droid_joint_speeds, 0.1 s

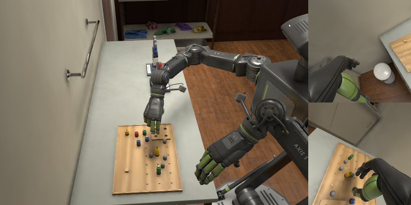R joints 81 56 -80 98 97 -58 -20, 509 -196 131, 1 -1 -100, 52 86 -1, 31, tips 15 24 125, 24 70 126, 6 69 125, -10 41 66, -21 40 59. L joints 99 53 -61 114 77 -102 55, 456 224 336, 0 0 -100, -100 0 0, 96, tips 15 12 123, 21 -106 124, 4 -106 125, -13 -107 122, -28 -104 102. Torso joints 340. Base. Camera 758 646 949, -21 -76 -61, -96 28 -1

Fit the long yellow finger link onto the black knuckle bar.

[-0.11, -0.45, -0.12, -0.33, -0.01, 0.11, -0.27, 0.68, 0.000, 0.000, 0.000, 0.000, 0.000, 0.000, 0.000, 0.000, 0.000, 0.000, 0.000, 0.000, 0.000, 0.000, 0.000, 0.00, 0.00, 0.00, 0.01, 0.00, 0.00, 0.01, 0.00, 0.000, 0.000, 0.000, 0.000, 0.000, 0.000, 0.000, 0.000, 0.000, 0.000, 0.000, 0.000, 0.000, 0.000, 0.000, 0.002, 0.000, 0.000, 0.00]
